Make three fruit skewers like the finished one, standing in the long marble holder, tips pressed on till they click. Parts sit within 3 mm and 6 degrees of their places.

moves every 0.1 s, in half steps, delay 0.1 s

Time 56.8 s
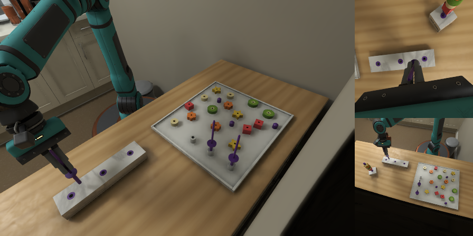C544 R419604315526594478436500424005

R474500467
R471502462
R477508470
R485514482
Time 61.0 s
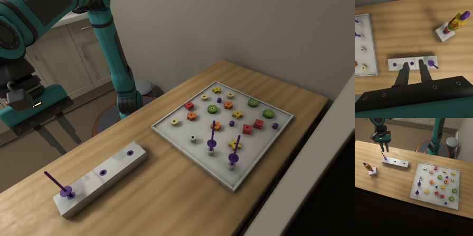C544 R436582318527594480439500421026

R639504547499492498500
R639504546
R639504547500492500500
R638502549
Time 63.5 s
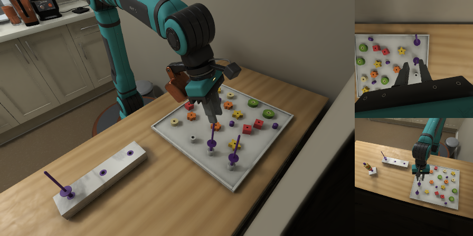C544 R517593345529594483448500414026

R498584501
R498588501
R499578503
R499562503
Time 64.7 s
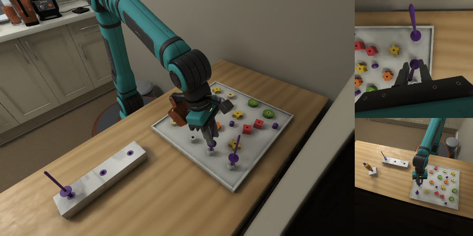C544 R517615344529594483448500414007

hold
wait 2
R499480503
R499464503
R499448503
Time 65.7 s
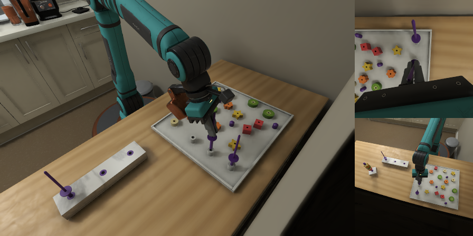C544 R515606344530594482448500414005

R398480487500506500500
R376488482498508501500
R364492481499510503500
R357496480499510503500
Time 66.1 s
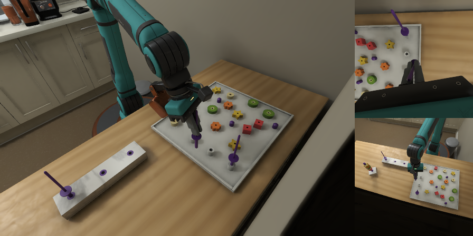C544 R499603342529594481446500416005

R355500480501510502500
R354500480500510500500
R354502480500510500500
R354502479498510501500
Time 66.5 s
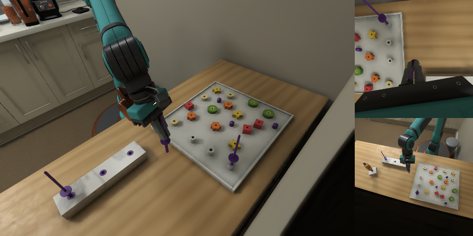C544 R475603338528594480441501419005

R356502480500510503500
R363502481500508503500
R374502484500508503500
R395500487
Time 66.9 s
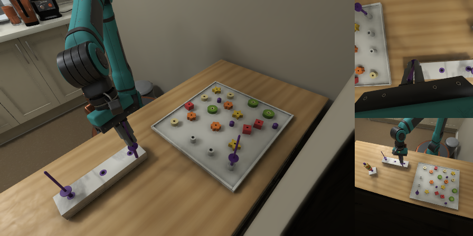C544 R452604334527594479437501422005

R417500490
R444498492
R465498495
R482498500
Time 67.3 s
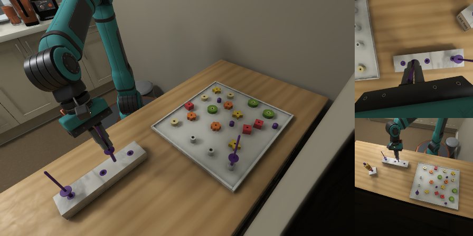C544 R438604332526594478436500423005

hold
hold
hold
hold
hold
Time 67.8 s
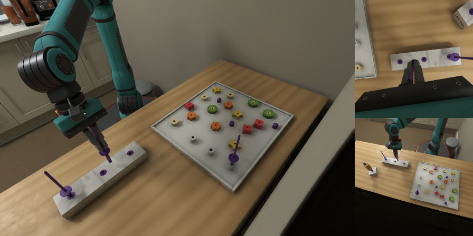C544 R437604332526594478436500423005

hold
R492498491
R483498480
R473500468
R469504466
R475510474
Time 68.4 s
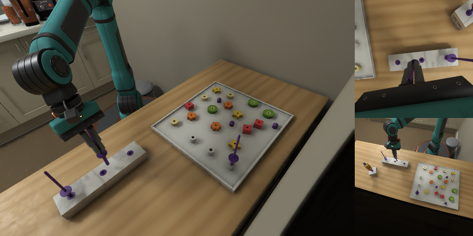C544 R434604329526594478436500423005

R484516484
R493518495
R497524500
R500530500
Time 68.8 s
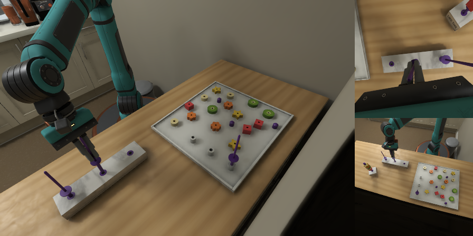C544 R431607325526594478436500423005

R501536502
R500534503
R500526503
R500514503
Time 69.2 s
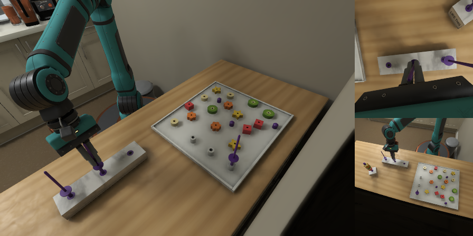C544 R431613325526594478436500423005

hold
hold
hold
R500498503500500500521
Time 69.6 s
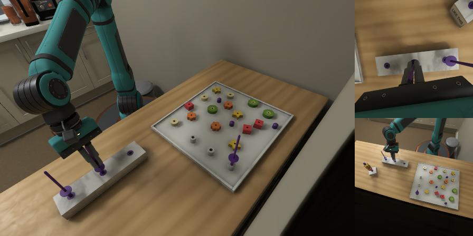C544 R431615325526594478436500423005

hold
hold
hold
hold
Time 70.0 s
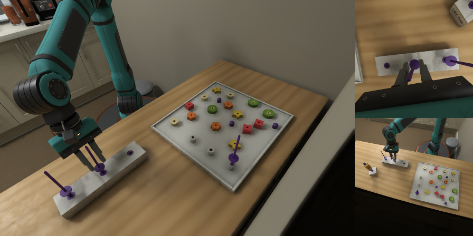C544 R431615325526594478436500423026

hold
R498482504
R497464505
R494436508
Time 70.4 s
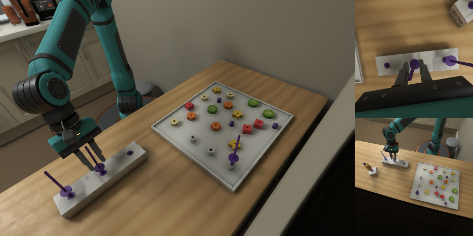C544 R431613326526594478436500423026

R492414509
R493396511
R497390513500498500500
R517402511
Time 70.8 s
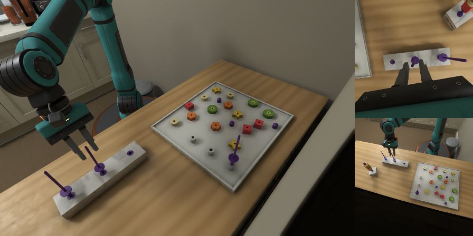C544 R430598327526594478436500423026

R543422511500496500500
R577452509
R606474506500496500500
R626488506500494500500
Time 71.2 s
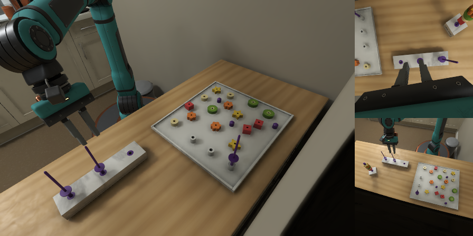C544 R440588328526594479437500422026

R636492506499494498500
R640492506499492498500
R642494507499492498500
R643496506500492497500
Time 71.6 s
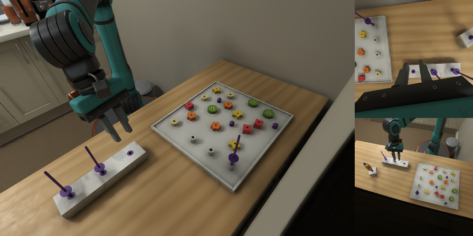C544 R463587328527594479440499420026

R642496507500492497500
R642494505
R642494507499492498500
R643496505
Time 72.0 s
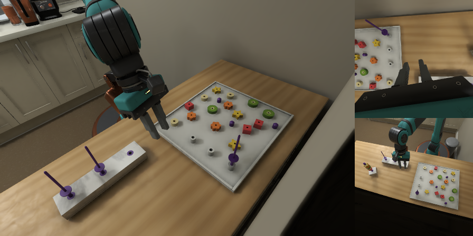C544 R486587329528594481443500418026

R643496506499492498500
R643498505
R640500506502494499500
R632504505502494499500
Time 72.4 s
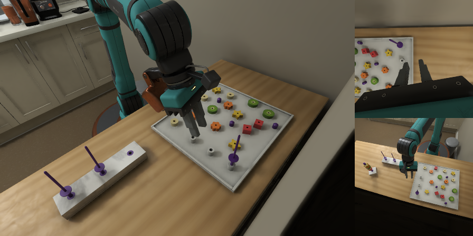C544 R510587330528594481446499416026

R619506505
R598510505499496498500
R573512504
R546512502
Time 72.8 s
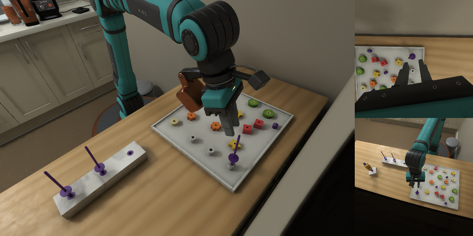C544 R527588330529594482448500414026

R524512502
R510508501
hold
hold
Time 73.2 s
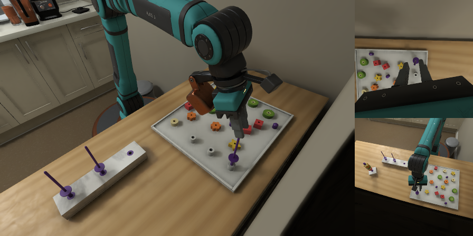C544 R531590330529594482448500414026

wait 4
R499512503
R499528503
R498552501
R498568501
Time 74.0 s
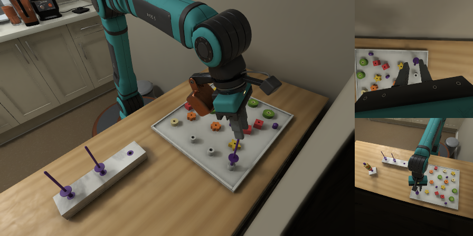C544 R531593330529594482448500414026

R497584502
R498588504
R499578503
R499562503
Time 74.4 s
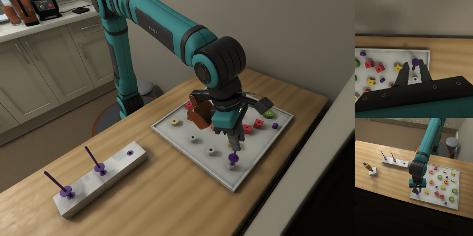C544 R531607330529594482448500414026

R498542501
R498526501
hold
R499504503
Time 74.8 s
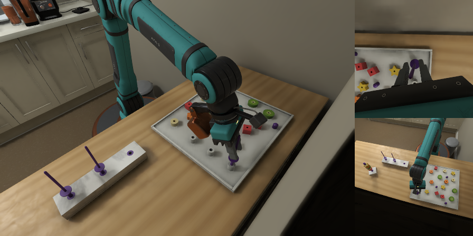C544 R531615330529594482448500414026

hold
R499498503500500500474
hold
hold
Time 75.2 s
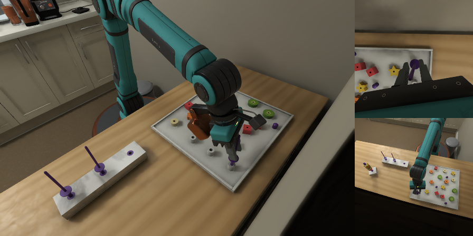C544 R531615330529594482448500414011

hold
hold
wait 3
R498482501
R498466501
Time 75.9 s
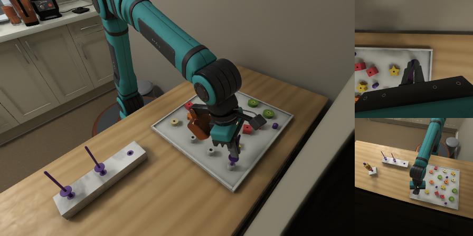C544 R531615330529594482448500414005

R498450501
R497446502
R483452506
R462460511500502500500
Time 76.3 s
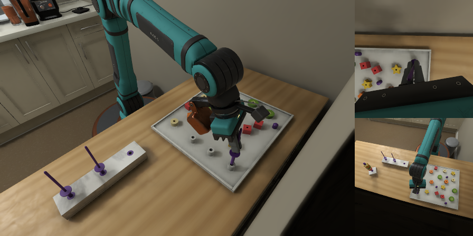C544 R530607330529594482448500414005

R431470518500504500500
R405478525500506500500
R383486532500506500500
R371492536500508500500
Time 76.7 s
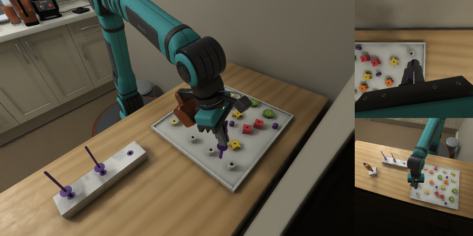C544 R517603334529594482446500416005

R363496538500510500500
R361498536500510500500
R360500536501510502500
R361502538501510502500
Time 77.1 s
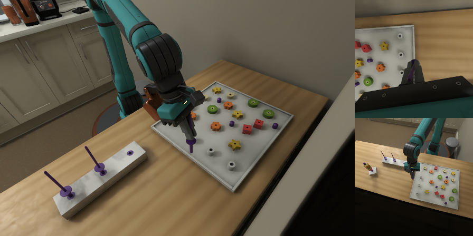C544 R494603339529594480442501419005

R360502538500510503500
R362502539500510503500
R369500536500508503500
R381502532501506502500
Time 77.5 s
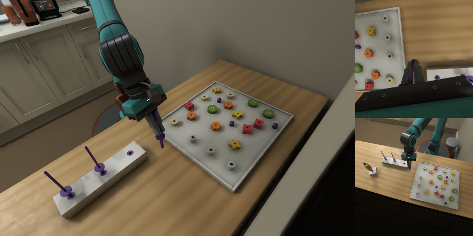C544 R471604345527594479438500422005

R400500526
R424500520500504500500
R447498515
R466500510
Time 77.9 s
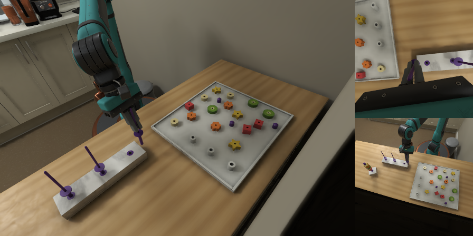C544 R457604349527594478436501423005

hold
R493498504
hold
hold
hold
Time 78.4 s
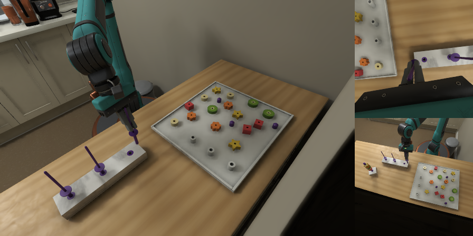C544 R455604349527594478436500423005

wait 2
R491498492
R482500481
R473502471
R469504466
